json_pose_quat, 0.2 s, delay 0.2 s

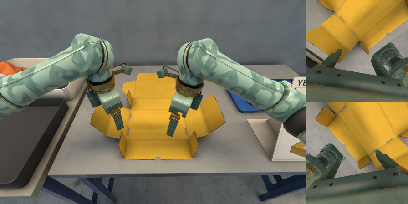R 423 -77 153, -5 12 -99, 90 -42 -9, 108. L 431 129 160, -1 -1 -100, -82 -58 2, 91. Base. Head 0 46. Camera 146 0 517, 70 0 -72, 0 -100 0
{"right": {"position": [0.423, -0.077, 0.153], "rotation": [0.062, -0.843, -0.534, -0.012], "gripper": 0.108}, "left": {"position": [0.431, 0.129, 0.160], "rotation": [0.010, 0.887, -0.461, -0.003], "gripper": 0.091}, "base": [0.000, 0.000, 0.000], "head": [-0.002, 0.800]}

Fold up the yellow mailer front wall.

{"right": {"position": [0.392, -0.016, 0.101], "rotation": [0.070, -0.707, -0.703, -0.016]}, "left": {"position": [0.396, 0.115, 0.141], "rotation": [0.002, 0.748, -0.664, -0.004], "gripper": 0.094}}
